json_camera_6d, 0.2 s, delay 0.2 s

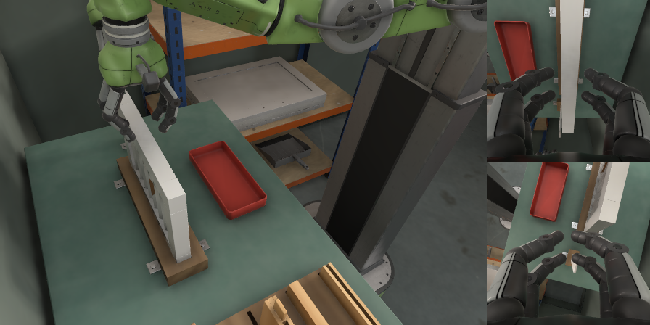R -232 -207 736, 30 88 36, -71 46 -54, 9, tips 18 -14 145, 18 11 145, -18 12 145, -18 -12 145. L -170 -66 584, -7 72 69, -87 30 -39, 39, tips 18 28 147, 18 -27 146, -18 -27 146, -18 27 147. Base. Camera 613, 6 -72 -69
{"right": {"position": [-0.232, -0.207, 0.736], "rotation": [0.639, 0.096, -0.763, -0.709, 0.457, -0.537], "gripper": 0.009, "thumb": [0.018, -0.014, 0.145], "index": [0.018, 0.011, 0.145], "middle": [-0.018, 0.012, 0.145], "ring": [-0.018, -0.012, 0.145]}, "left": {"position": [-0.170, -0.066, 0.584], "rotation": [0.490, 0.625, -0.607, -0.869, 0.299, -0.394], "gripper": 0.039, "thumb": [0.018, 0.028, 0.147], "index": [0.018, -0.027, 0.146], "middle": [-0.018, -0.027, 0.146], "ring": [-0.018, 0.027, 0.147]}, "base": [0.000, 0.000, 0.000]}

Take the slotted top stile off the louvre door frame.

{"right": {"position": [-0.233, -0.207, 0.736], "rotation": [0.640, 0.094, -0.763, -0.708, 0.458, -0.538], "gripper": 0.018, "thumb": [0.018, -0.016, 0.147], "index": [0.018, 0.017, 0.147], "middle": [-0.018, 0.017, 0.147], "ring": [-0.018, -0.017, 0.147]}, "left": {"position": [-0.173, -0.043, 0.608], "rotation": [0.490, 0.624, -0.609, -0.870, 0.302, -0.391], "gripper": 0.039, "thumb": [0.018, 0.028, 0.147], "index": [0.018, -0.028, 0.147], "middle": [-0.018, -0.028, 0.147], "ring": [-0.018, 0.028, 0.147]}, "base": [0.000, 0.000, 0.000]}
